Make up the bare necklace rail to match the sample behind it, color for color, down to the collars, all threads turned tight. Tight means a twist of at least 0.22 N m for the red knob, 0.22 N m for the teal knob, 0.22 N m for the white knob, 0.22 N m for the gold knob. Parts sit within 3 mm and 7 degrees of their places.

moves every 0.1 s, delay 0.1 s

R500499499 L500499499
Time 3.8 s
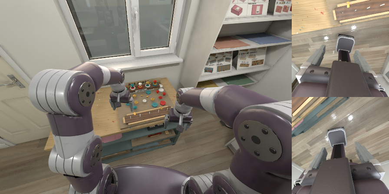C545 R543637323501600500600499491094e550540266 L470634351501600499600499490094e462543291 E505545

R500496499 L500496499
R500490499e500491499 L500489499e500491500
R500482499e500482500 L500481499e500482500
R500476499e500477500 L500476499e500477500
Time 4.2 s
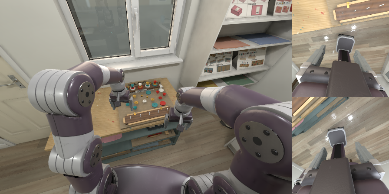C545 R543636323501600500600499491094e550540266 L470633351501600499600499490094e462542291 E505545

R500476498e500478499 L500476498e500478499
R500479499e500479500 L500479499e500479500
R500486499e500483503 L500486499e500483502
hold
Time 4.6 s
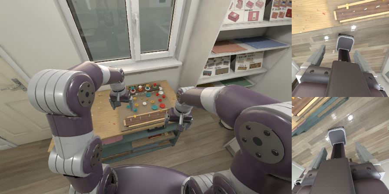C545 R543636323501600500600499491094e551541266 L470633351501600499600499490094e462543291 E505545

hold
hold
hold
hold
B500499501
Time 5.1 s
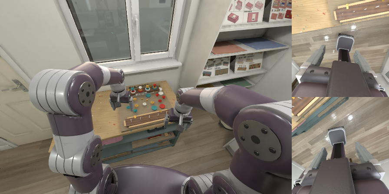C545 R543637323501600500600499491094e550540266 L470634351501600499600499490094e462543291 E505545

B500497505
B501494512
B501490519
B501486526
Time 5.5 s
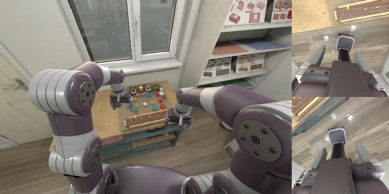C545 R543637323501600500600499491094e551540267 L470634351501600499600499490094e463543291 E505545

B502483533
B503480539
B503476545
B503473551
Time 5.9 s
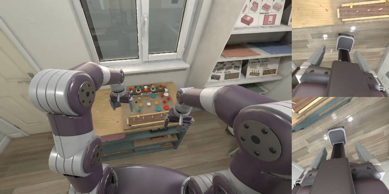C545 R543637323501600500600499491094e552540267 L470633351501600499600499490094e463543290 E505545

B504470557
B504468562
B505466567
B505463571
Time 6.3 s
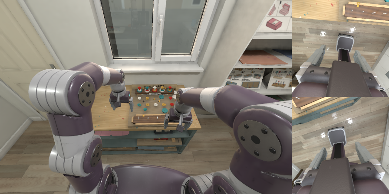C545 R543637323501600500600499491094e551540266 L470633351501600499600499490094e462543291 E505545

B506461575
B506459579
B506458581
B507456583
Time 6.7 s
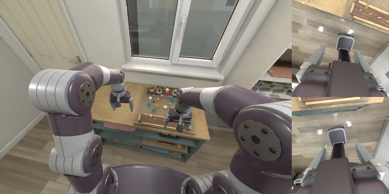C545 R543637323501600500600499491094e552540268 L470633351501600499600499490094e463543290 E505545

B507456585
B507455588
B507455587
B508453589
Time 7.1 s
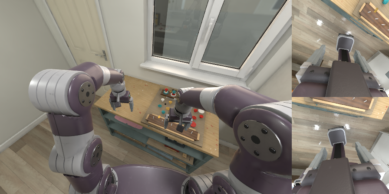C545 R543637323501600500600499491094e552540268 L470633351501600499600499490094e463543290 E505545

B507455587
B507454588
B507456586
B507457583
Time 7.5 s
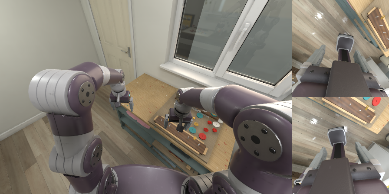C545 R543637323501600500600499491094e550540267 L470633351501600499600499490094e462543291 E505545

B506458580
B506459579
B506462575
B505464569
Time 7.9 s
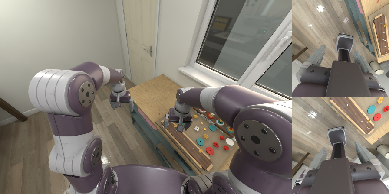C545 R543637323501600500600499491094e550540266 L470633351501600499600499490094e462543291 E505545

B505465565
B504468561
B504472555
B503475549
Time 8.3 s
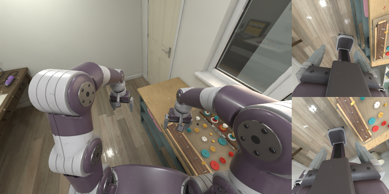C545 R543637323501600500600499491094e551540267 L470633351501600499600499490094e462543290 E505545

B503477543
B502480537
B502484531
B501488524
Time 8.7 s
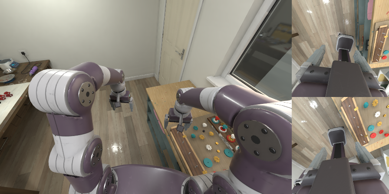C545 R543637323501600500600499491094e550540266 L470633351501600499600499490094e462543291 E505545

B501491517
B500495510
hold
hold
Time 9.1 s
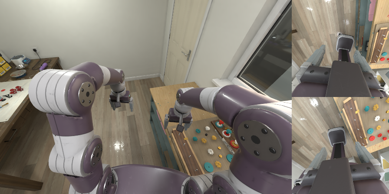C545 R543637323501600500600499491094e550540266 L470633351500600499600499490094e461543291 E505545

hold
hold
hold
hold
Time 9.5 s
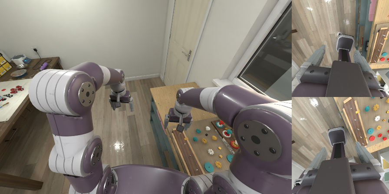C545 R543637323501600500600499491094e551540266 L470634351501600499600499490094e462543291 E505545

E489503
E463509
E429518
E397525
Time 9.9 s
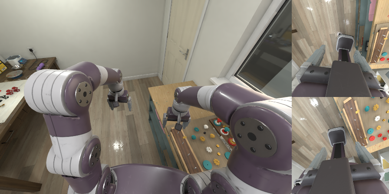C546 R535636326501600500600499498094e547539270 L461633348501600499600499498094e457542288 E501547

E376531
E370532
E381530
E408523
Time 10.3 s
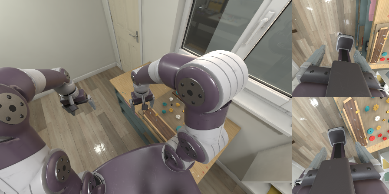C553 R485634331501600500588499547094e522537288 L409631314501600500589499546094e435540260 E472554

E444514
hold
hold
hold
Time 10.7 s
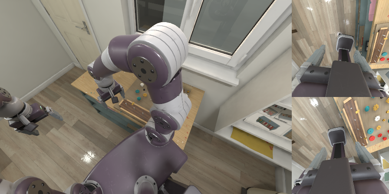C557 R460633324501600500574499567094e507536292 L391629289501600500574499567094e429539243 E458557

hold
hold
hold
R507504505501505500500
R514510512501511500500
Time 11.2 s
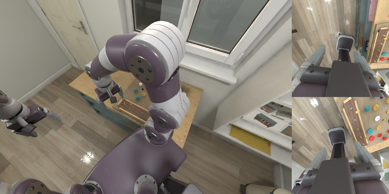C557 R461633325501600501575499566094e507536292 L391629289501600500574499567094e429538243 E457557

R519514517501515500500
R522516519502517500500
R523516520502518500500
R523516520502519500500
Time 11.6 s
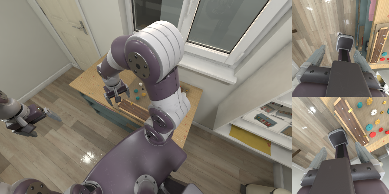C557 R469640332501600502589499546094e507537295 L391629289501600500574499567094e429538242 E457557

R523516520502519500500
R524517521503519500500
R524517521503518500500
R523517520503518500500
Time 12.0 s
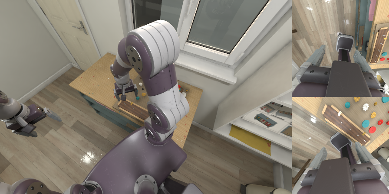C557 R479647341501600504598499521094e506538300 L391629289501600500574499567094e429538242 E457557

R523516520502518500500
R523516520502519500500
R523516520502519499500
R523517520503518499500
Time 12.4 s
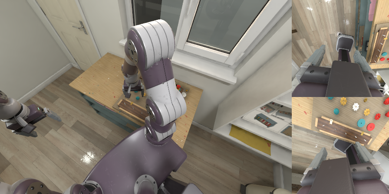C557 R488654349502600506600499494094e505541308 L391629289501600500574499567094e429538242 E457557

R523517520503518500500
R524516520502518500500
R524516520502519500500
R523516519502518499500
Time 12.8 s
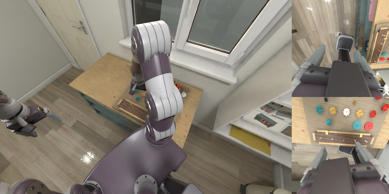C557 R497662358503600507595500468094e507546318 L391629289501600500574499567094e429538242 E457557

R518512515502514499500
R513508511502510500500
R507504505
R503501501501502499500
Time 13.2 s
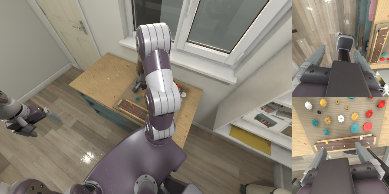C557 R503666363504600508589500454094e508549323 L391629288501600500574499567094e429538242 E457557

hold
hold
hold
hold
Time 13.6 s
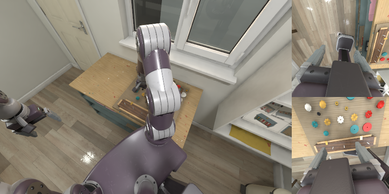C557 R503666363505600509589500454094e508549323 L391629288501600500574499567094e429538242 E457557

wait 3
R500498498
hold
R501498498
hold
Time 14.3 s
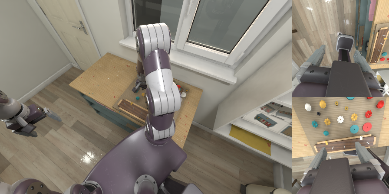C557 R503666363505600508589500454094e508548323 L391629289501600500574499567094e429538242 E457557

hold
R512501496500500501476
R525505492499500501500
R538514489498501501500
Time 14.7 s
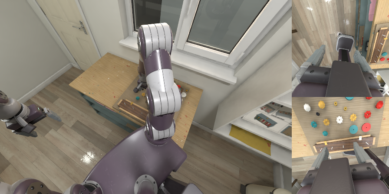C557 R508667361504600508589500454070e511548323 L391629289501600500574499567094e430538242 E457557

R543524487498501501500
R539536488498501501500
R531545491498501500500
R522550493498501500500
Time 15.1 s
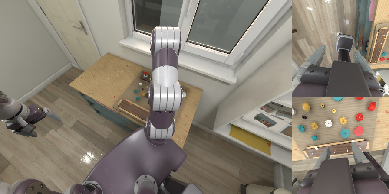C557 R521678357502600505588501453070e518553330 L391629289501600500574499567094e429538242 E457557

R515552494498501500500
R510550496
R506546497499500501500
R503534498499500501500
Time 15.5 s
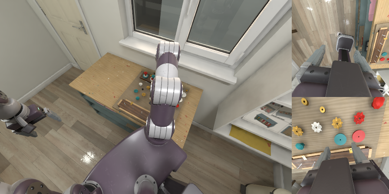C557 R527702355501600501588500452070e525576343 L391629289501600500574499567094e429538242 E457557

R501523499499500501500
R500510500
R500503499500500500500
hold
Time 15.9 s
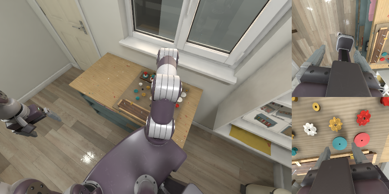C557 R527709355500600500587500452070e526582346 L391629288501600500574499567094e429538242 E457557

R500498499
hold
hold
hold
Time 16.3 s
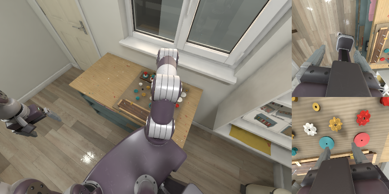C557 R527709355500600500587500452070e526582347 L391629289501600500574499567094e429538242 E457557

hold
R494499503
R487499508
R481499513
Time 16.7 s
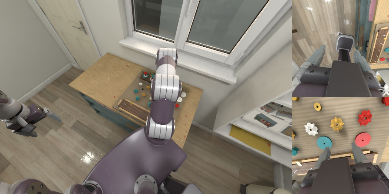C557 R525709357500600500587500452070e523582348 L391629289501600500574499567094e429538242 E457557

R479499514
R482499511
R488499506
hold
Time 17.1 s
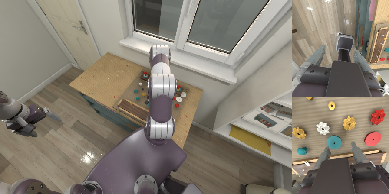C557 R518709362500600500587500451070e517582352 L391629288501600500574499567094e429538242 E457557

hold
R500500498
hold
hold
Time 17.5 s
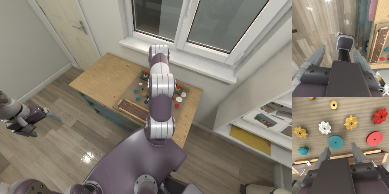C557 R517709362500600500587500452070e517582353 L391629288501600500574499567094e429538242 E457557

hold
hold
hold
R495504505
R490511510
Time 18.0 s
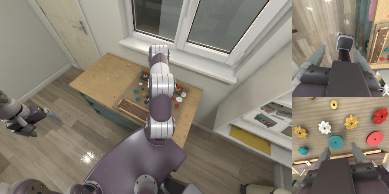C557 R517710363500600500587500452070e516583354 L391629289501600500574499567094e429538242 E457557

R491519508
R496522503
R500519500
R501512499
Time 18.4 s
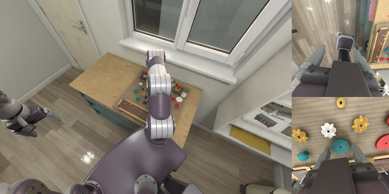C557 R515718365500600500587500452070e515591357 L391629288501600500574499567094e429538242 E457557

R500505498
hold
hold
hold
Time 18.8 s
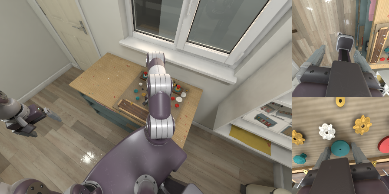C557 R515720365500600500587500452070e514593357 L391629288501600500574499567094e429538242 E457557

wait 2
R500499499500501500481
hold
R500499499500500500500
hold
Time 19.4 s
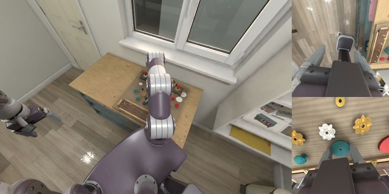C557 R515720365500600500587500451057e514593357 L391629288501600500574499567094e429538242 E457557

R499492499
R495480500500500500492
R484471502e485473501 Le500501500
R467468504e472470499 Le500501500
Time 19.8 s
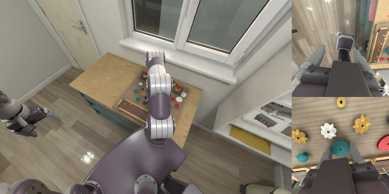C557 R513715366500600500587500451057e512586356 L391629288501600500574500567094e429538242 E457557

R454473505
R446482507
R442489508
R442495509
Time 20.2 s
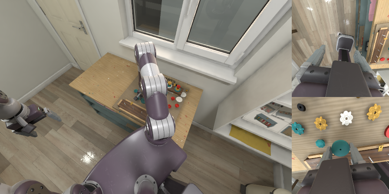C557 R494705369501600500587499451057e496580353 L391629288501600500574500567094e430539242 E457557

R444498508
R447499508
R455499506
R468499505
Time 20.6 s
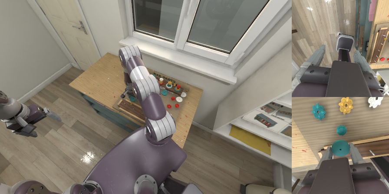C557 R472705373501600500587499451057e482583349 L391629288501600500574500567094e430539242 E457557

R482499502
R493499500
hold
R500499500
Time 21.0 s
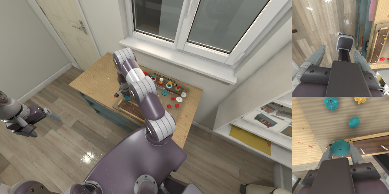C557 R465704374500600500587500451057e480584348 L391629288501600500574499567094e430538242 E457557

hold
hold
hold
hold
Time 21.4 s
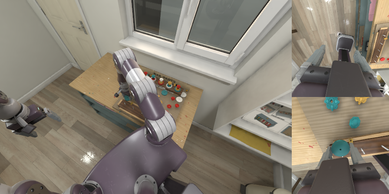C557 R465705374500600500587500451057e480584348 L391629288501600500574499567094e430539242 E457557

hold
R496500491
R491501482
R488502477
R488503477
